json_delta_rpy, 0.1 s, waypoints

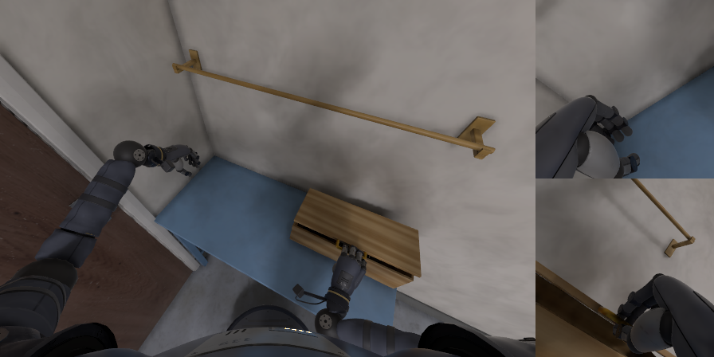R 346 -255 174, 72 -43 -55, 48 -26 84, 0, tips 15 39 124, 21 51 124, 4 51 125, -13 55 122, -27 46 108. L 604 273 278, 8 -14 -99, -88 45 -14, 24, tips 15 -27 124, 21 -66 125, 4 -66 126, -13 -66 122, -28 -69 109. Base. Head 0 52. Camera 125 0 836, 61 0 -79, 0 -100 0

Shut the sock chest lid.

{"right": {"position": {"x": -0.2, "y": 1.4, "z": -5.2}, "rotation": {"roll": 1.3, "pitch": -0.4, "yaw": 1.5}, "thumb": {"thumb_x": 2.1, "thumb_y": 25.8, "thumb_z": -11.9}, "index": {"index_x": -1.5, "index_y": -10.0, "index_z": -4.3}, "middle": {"middle_x": 0.4, "middle_y": -9.0, "middle_z": -5.1}, "ring": {"ring_x": 0.5, "ring_y": -3.8, "ring_z": -1.5}, "little": {"little_x": -1.9, "little_y": 5.5, "little_z": 2.5}}, "left": {"position": {"x": 0.0, "y": 0.1, "z": -0.6}, "thumb": {"thumb_x": -0.1, "thumb_y": 1.0, "thumb_z": 0.8}, "index": {"index_x": 0.0, "index_y": -0.2, "index_z": 0.2}, "middle": {"middle_x": 0.0, "middle_y": -0.1, "middle_z": 0.0}, "ring": {"ring_x": 0.0, "ring_y": -0.1, "ring_z": 0.0}, "little": {"little_x": -0.2, "little_y": 0.1, "little_z": 0.2}}, "base": {"forward": -0.1, "left": 0.0, "turn_left": 0.1}}
